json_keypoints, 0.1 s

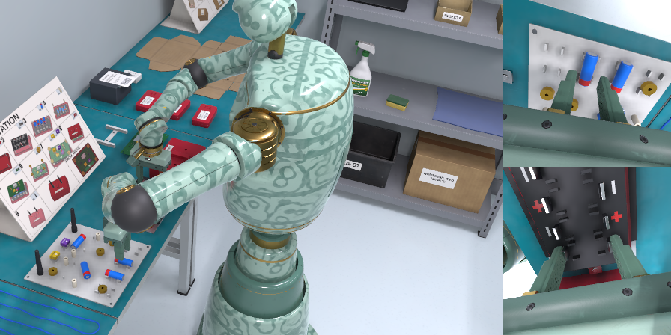R 377 -15 48, 0 0 -100, 99 -12 0, 59. L 361 272 49, 0 0 -100, 9 100 0, 28. Base. Camera -62 1337 1226, 8 -79 -61, -98 -18 10
{"right": {"points": [376.7, -16.0, 168.3, 337.3, -10.8, 48.4, 415.8, -20.0, 48.3]}, "left": {"points": [360.8, 272.8, 169.3, 363.4, 296.4, 49.2, 359.0, 248.1, 49.4]}, "base": [0.0, 0.0, 0.000]}

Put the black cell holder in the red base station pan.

{"right": {"points": [376.3, -16.0, 151.7, 341.8, -11.3, 31.8, 410.3, -19.3, 31.6]}, "left": {"points": [360.9, 272.6, 169.2, 363.4, 296.2, 49.2, 359.0, 247.9, 49.3]}, "base": [0.1, -0.2, 0.000]}
